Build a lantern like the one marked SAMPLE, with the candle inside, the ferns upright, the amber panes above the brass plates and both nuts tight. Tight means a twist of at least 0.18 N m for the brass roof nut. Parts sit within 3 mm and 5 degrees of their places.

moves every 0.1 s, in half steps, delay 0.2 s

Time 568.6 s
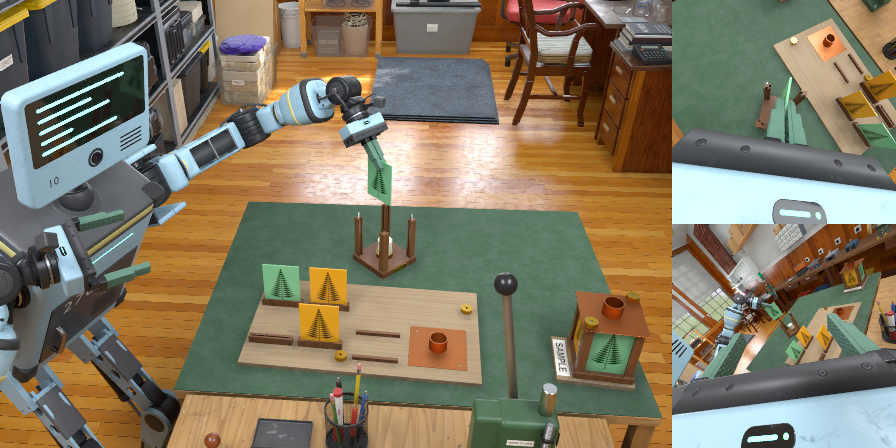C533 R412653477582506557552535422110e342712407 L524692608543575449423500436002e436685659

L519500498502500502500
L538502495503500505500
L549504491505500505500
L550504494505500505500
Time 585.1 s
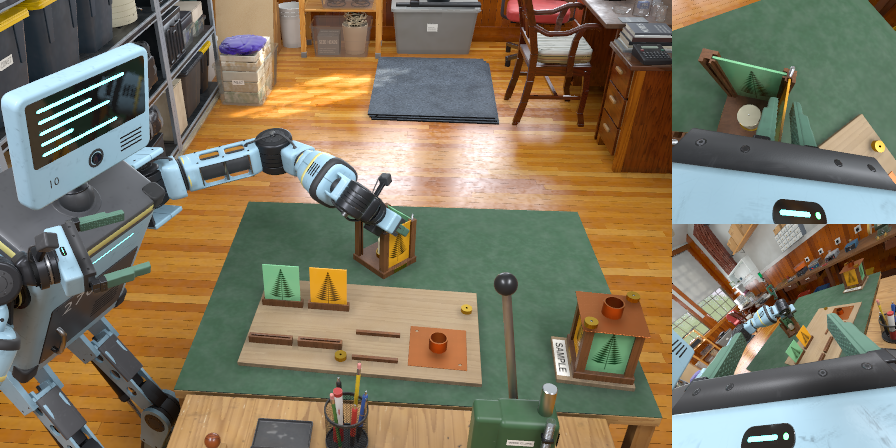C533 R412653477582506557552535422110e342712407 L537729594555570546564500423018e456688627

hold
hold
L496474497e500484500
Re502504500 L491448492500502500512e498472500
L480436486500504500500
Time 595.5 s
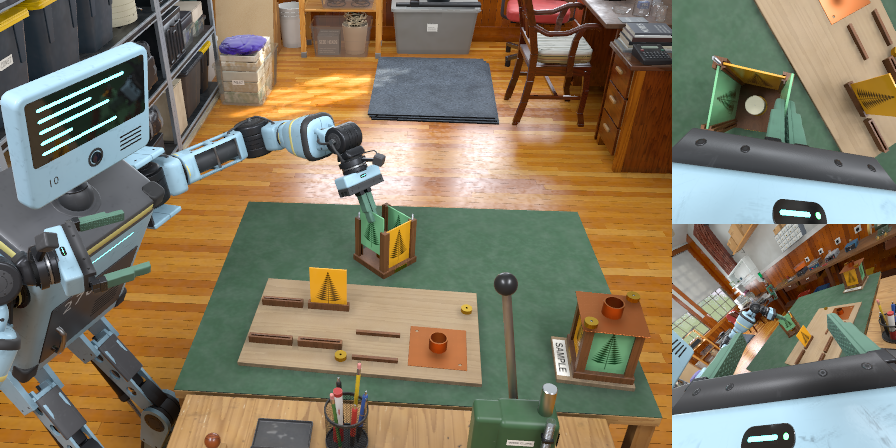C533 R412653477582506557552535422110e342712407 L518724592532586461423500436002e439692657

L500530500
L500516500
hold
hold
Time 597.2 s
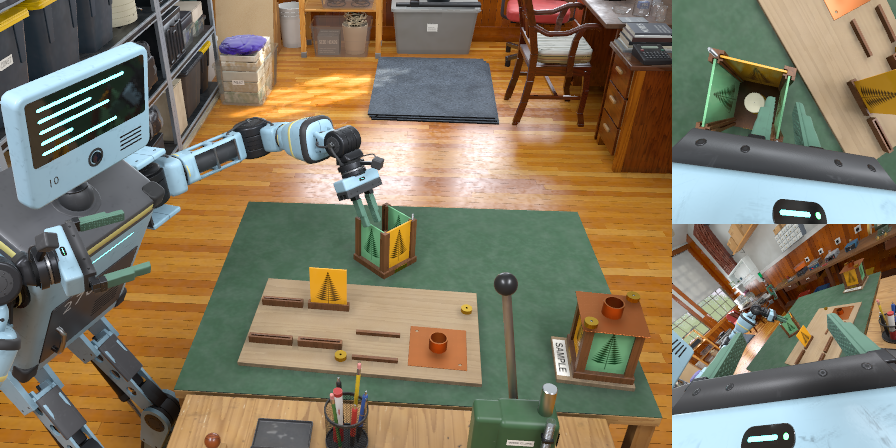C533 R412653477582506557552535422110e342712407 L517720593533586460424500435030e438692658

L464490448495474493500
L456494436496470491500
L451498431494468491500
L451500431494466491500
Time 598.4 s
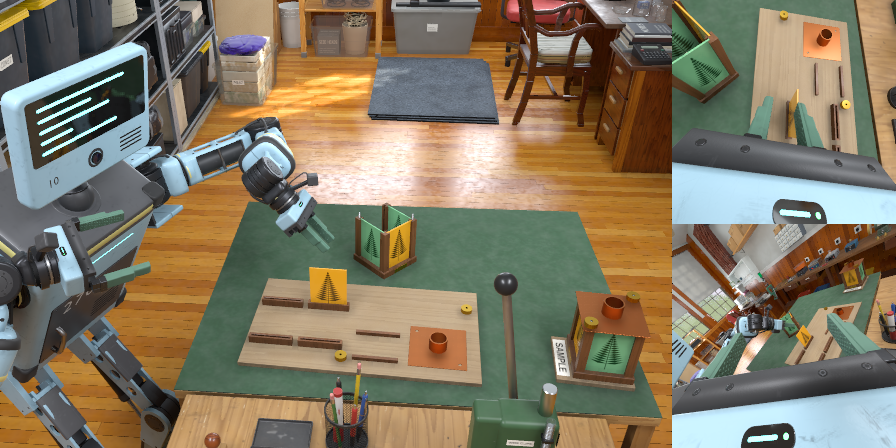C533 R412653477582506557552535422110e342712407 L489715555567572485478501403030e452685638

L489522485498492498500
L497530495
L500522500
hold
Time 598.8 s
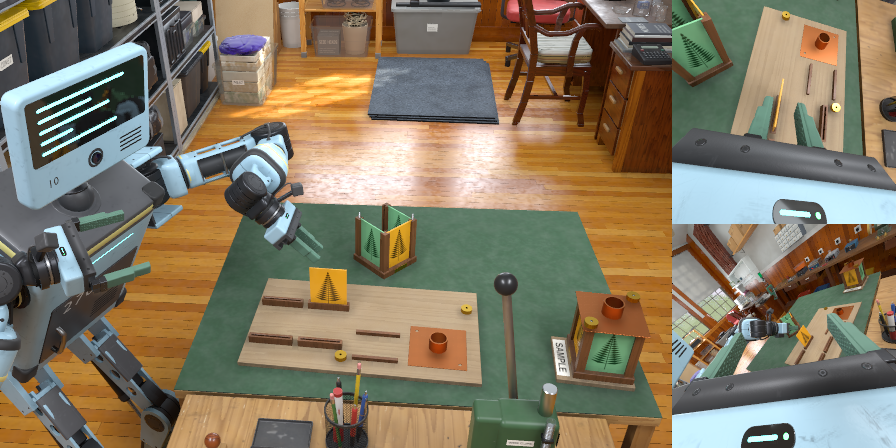C533 R412653477582506557552535422110e342712407 L485718550570571491487500401030e455686632

hold
hold
L512516502494502501500
L524532505487502502500
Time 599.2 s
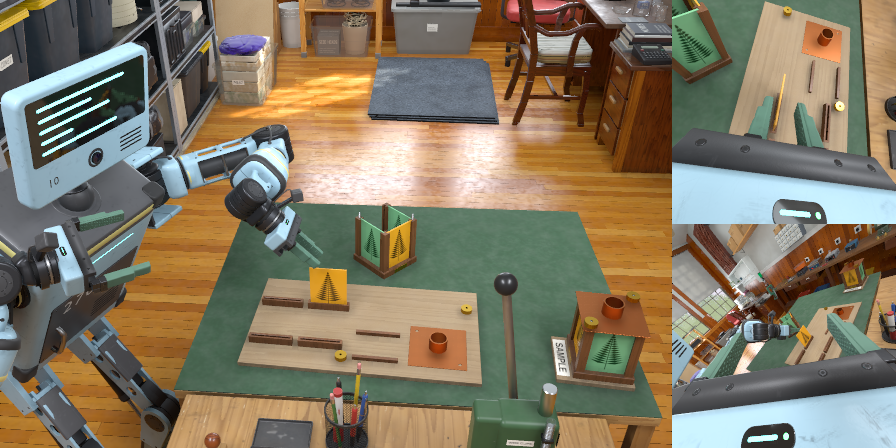C533 R412653477582506557552535422110e342712407 L485720550570571490486500401030e455686632

L530540502e494518517
L529540498496500501500e499516506
L524532495e502514500
L517524495e501508496
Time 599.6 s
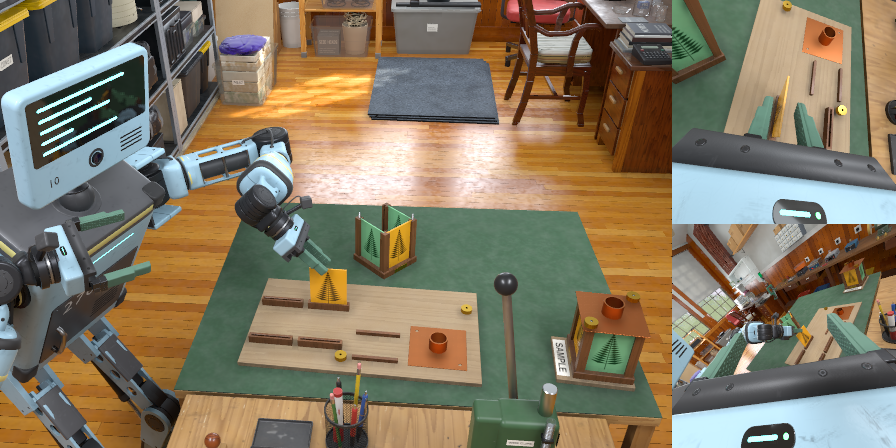C533 R412653477582506557552535422110e343712407 L491728551569571486486494401030e454691635

L511512498
hold
hold
L500498500500500498470
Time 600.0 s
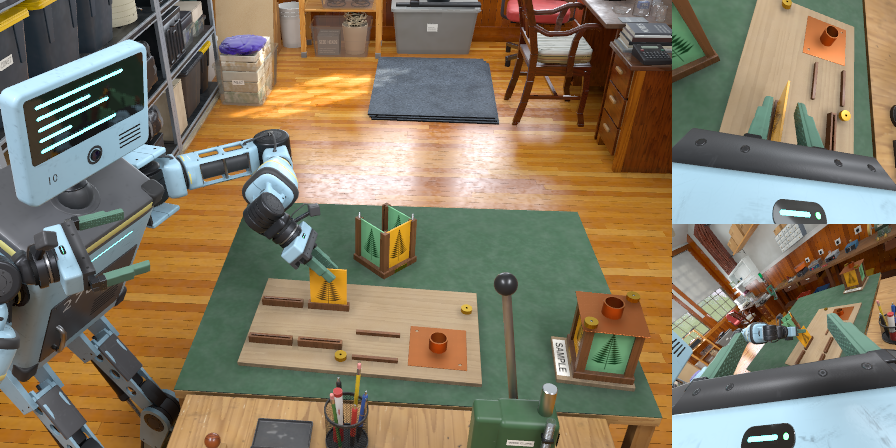C533 R412653477582506557551535422110e342712407 L493731550569571486486494401030e454692635

hold
hold
hold
hold
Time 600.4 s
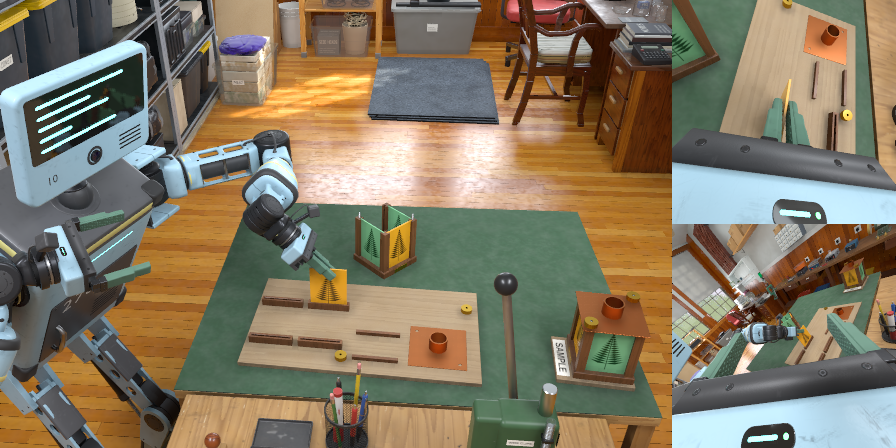C533 R412653477582506557552535422110e342712407 L493731550570570486486494401003e454692635

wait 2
L498474498
L498446500
L500420500
L502404502
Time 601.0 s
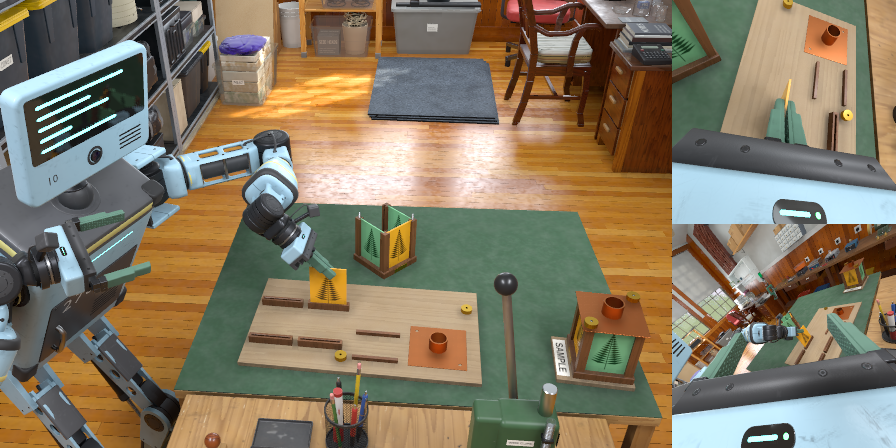C533 R412653477582506557552535422110e342712407 L493727550570570486486495401002e454690634

L504398509500496502500e495452495
L509402518500492500500
L518418534502484500500
L527438550502478500500
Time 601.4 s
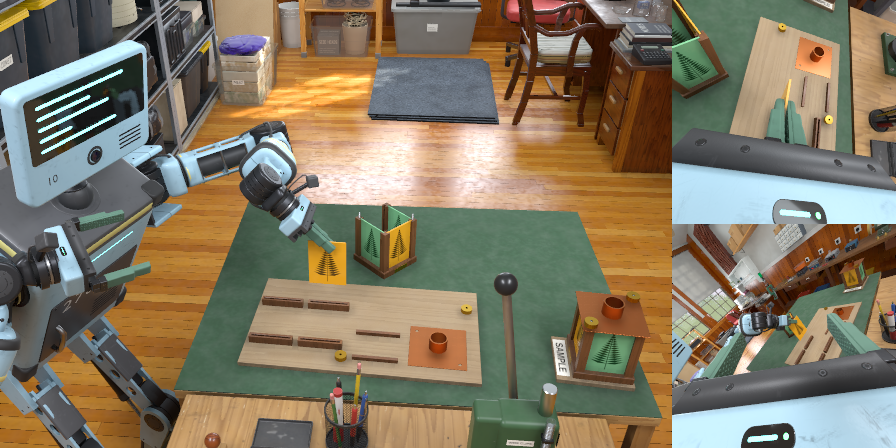C533 R412653477582506557552535422110e342712407 L494707551570571487488494401002e453681634

L536462562502470500500
L541480571502466500500
L542490576502464500500e494496511
L542494578502464498500e491492513
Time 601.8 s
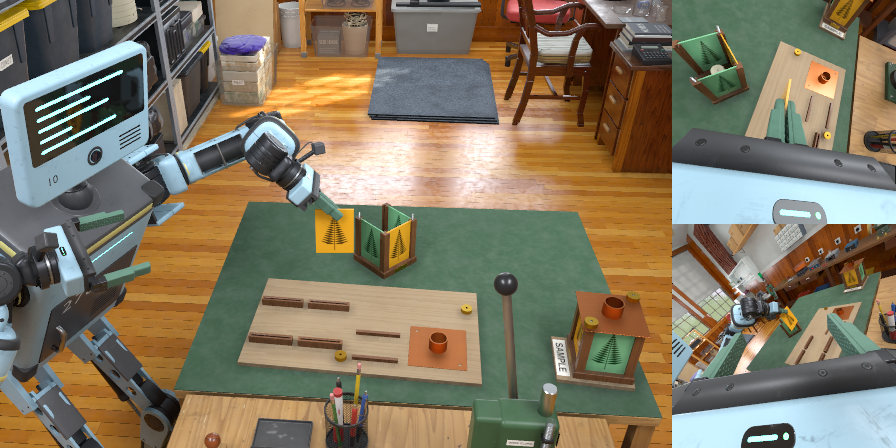C533 R412653477582506557552535422110e342712407 L500695563570571501506495400002e451678636

L542494576504464499500
L542496578504464501500
L540494573502464500500
L538496573502464500500
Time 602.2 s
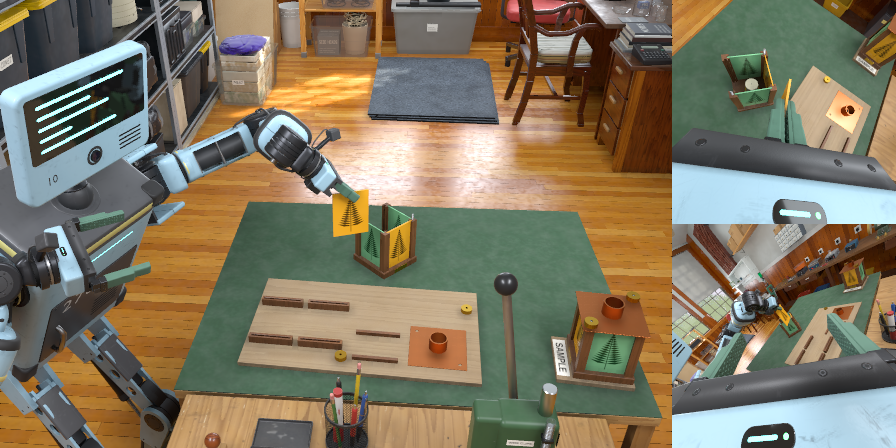C533 R412653477582506557552535422110e342712407 L509693580567571521533497405002e450677638

L534494566502468498500
L529496559504472499500
L524496544502478500500
L516498530502484500500
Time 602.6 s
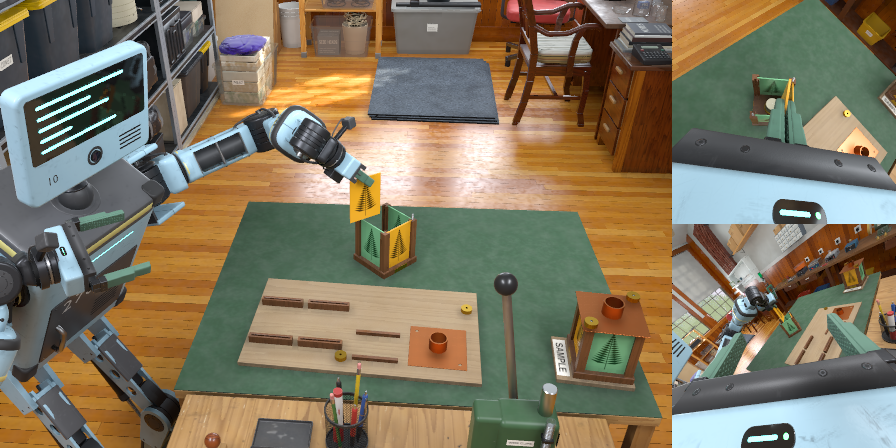C533 R412653477582506557552535422110e342712407 L518692595560570539556499417002e450678638

L509498516
hold
hold
hold
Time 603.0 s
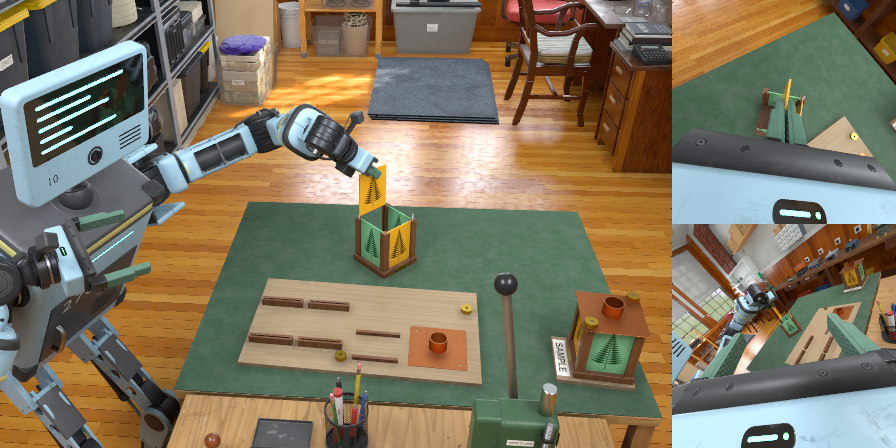C533 R412653477582506557552535422110e342712407 L521692601555570545563500423002e450678637

L501500516500498498500
L500502533503498496500
L500502541505500495500
L500502541505500495500
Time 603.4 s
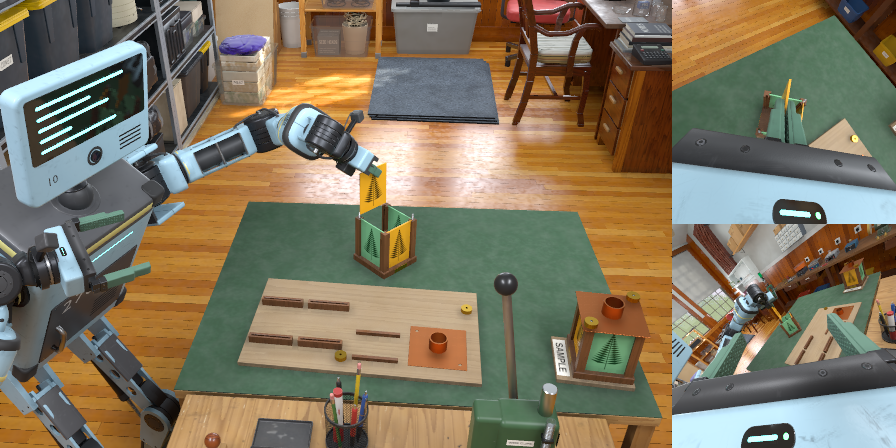C533 R412653476582506557552535422110e342712407 L521692604556569546564500423002e449678639

L500500533
L500502522502498498500
L500512512503498496500e491498513
L499524504e494504511
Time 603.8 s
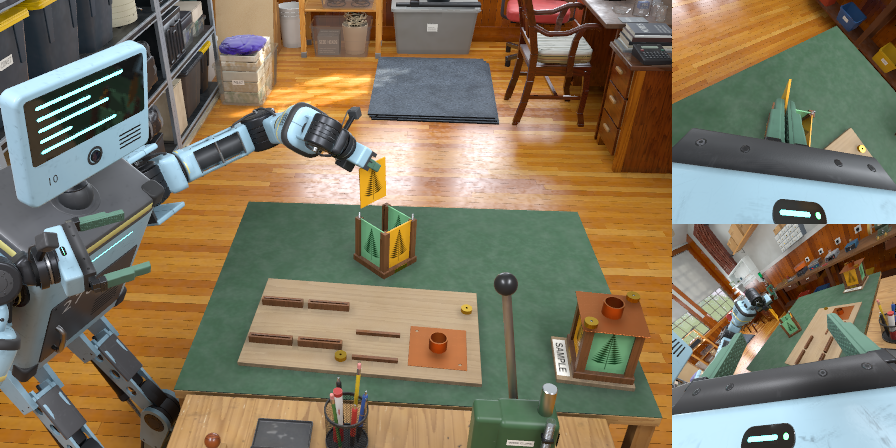C533 R412653477582506557552535422110e342712407 L521692611557566548564500423002e447680644

L498524500
L498524500
L500514500
hold
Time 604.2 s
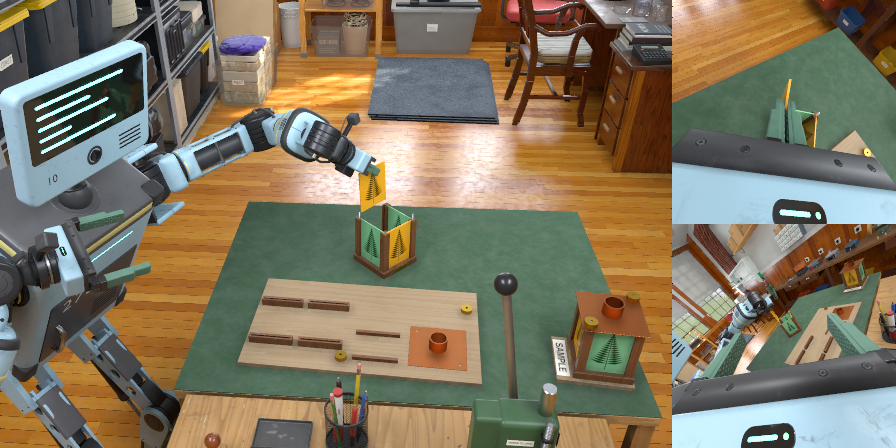C533 R412653477582506557552535422110e342712407 L520697612558565549565500424002e446681646

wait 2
L500502500
L500508500
L500512500
L500510500502502500500
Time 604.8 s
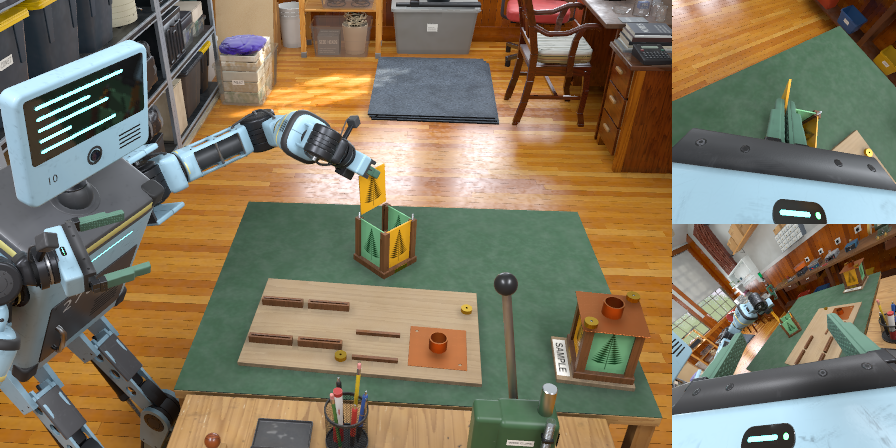C533 R412653477582506557552535422110e342712407 L520698612558565549565500424002e446682646

L496508497
L496506497500500500500
L500508500498500502500
L504510501495500505500
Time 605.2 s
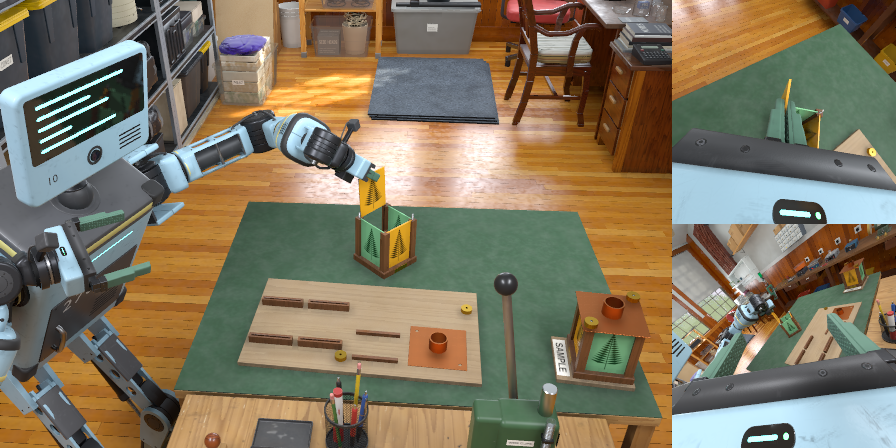C533 R412653477582506557552535422110e342712407 L520701612558565549564501423002e446683646

L504510503495500507500
L504508503495500505500
hold
hold
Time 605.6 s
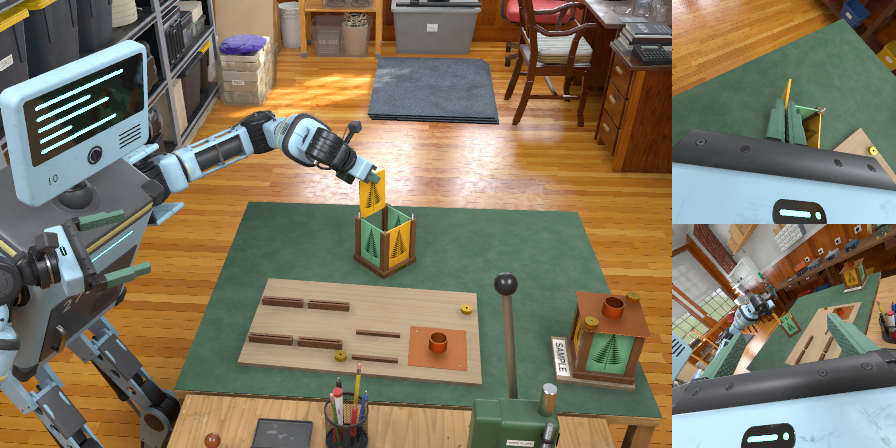C533 R412653477582506557552535422110e342712407 L521703612556568547564500423002e446683647

L500504500
L502520500499500504500
L504540503
L502552500498500502500
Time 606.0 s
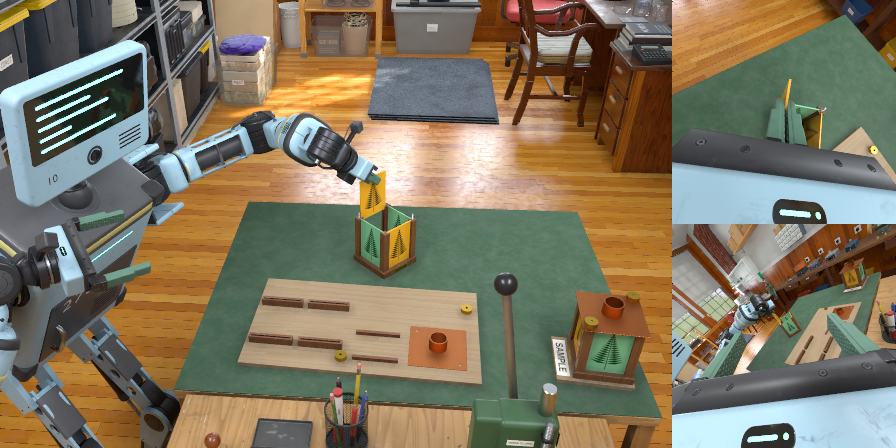C533 R412653477582506557552535422110e342712407 L521704612556569547564500423002e446684647

L500556500
L500554500
L502554500
L502556500
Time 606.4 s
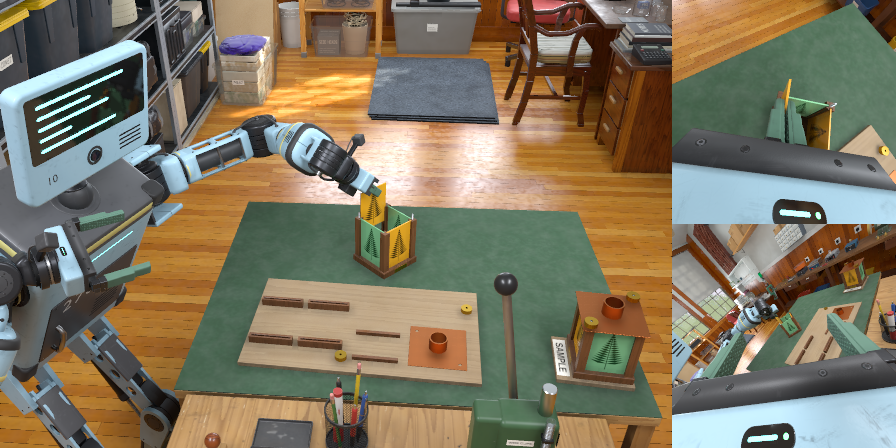C533 R412653477582506557552535422110e342712407 L521715613555570546564500423002e445688648

L500552500e499510504
L500542500e500506500
L500528500e500506500
L500516500
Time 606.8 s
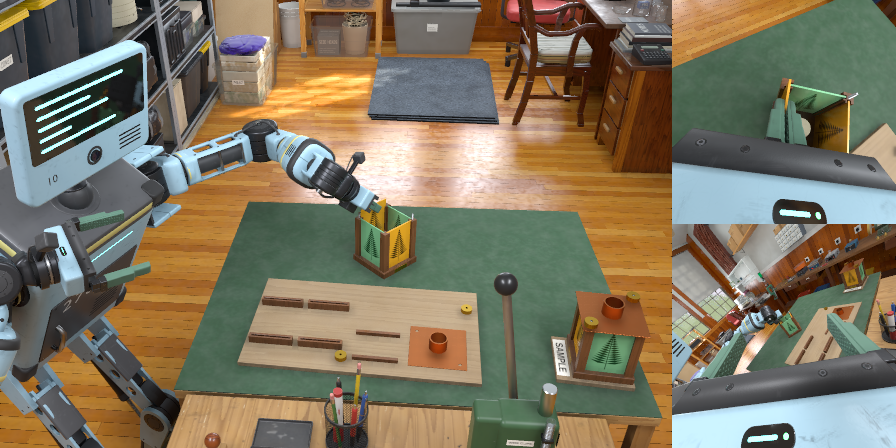C533 R412653477582506557552535422110e342712407 L521726613555570546564500423002e445690649

hold
hold
hold
L500500500500500500516
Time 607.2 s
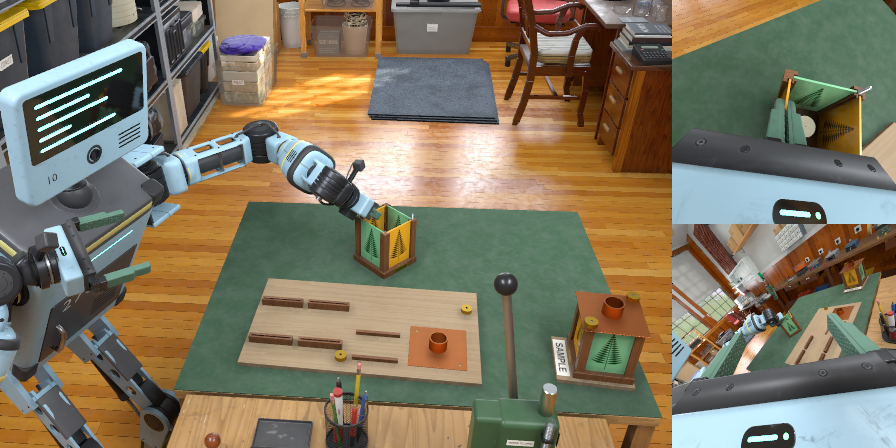C533 R412653477582506557552535422110e341712407 L521729613555570546564500423002e445691649

hold
L500498500
hold
hold
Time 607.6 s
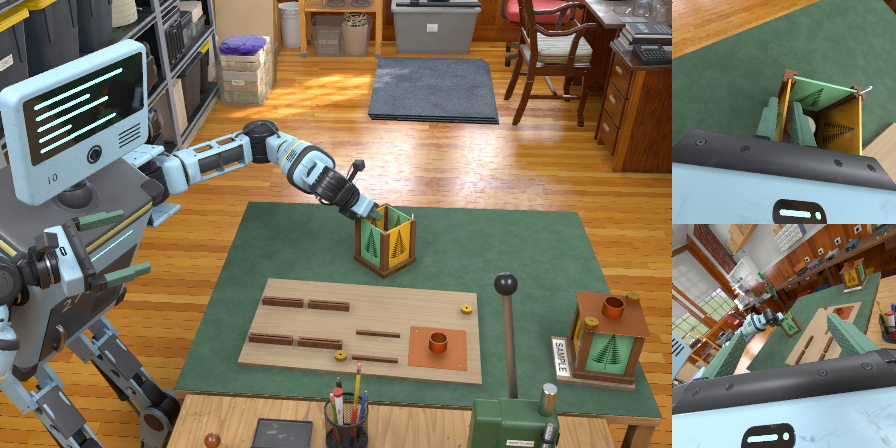C533 R412653477582506557552535422110e341712407 L521729613555570546564500423018e445691649

hold
L496474497
L493448493500500500540
L491432484500502500540
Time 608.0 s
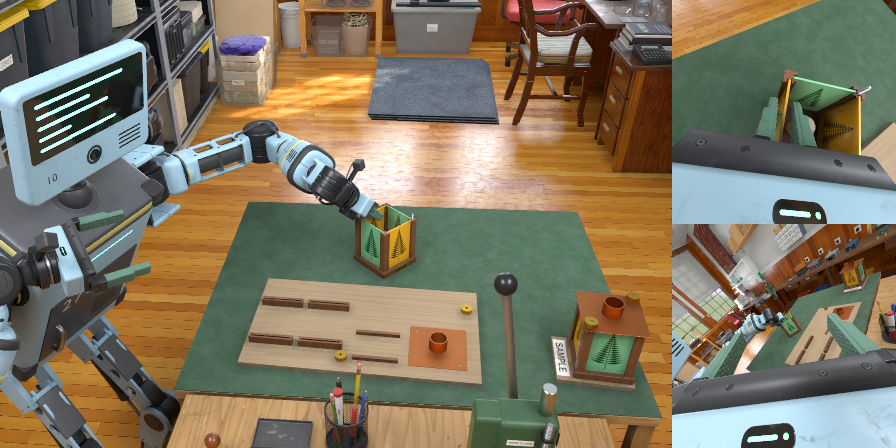C533 R412653477582506557552535422110e341712407 L521727613555570546564500423018e445690649

L493428474500506500540
L503444454500514500500
L513466433500522498500e516480471
L523486415500528498500
